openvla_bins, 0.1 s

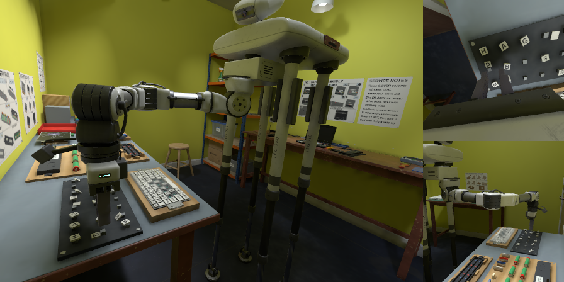R -221 150 392, -8 97 21, -57 -22 79, 24. Base. Camera 284, 8 -98 -21

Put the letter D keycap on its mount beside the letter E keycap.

127 133 128 128 128 127 55 128 128 128
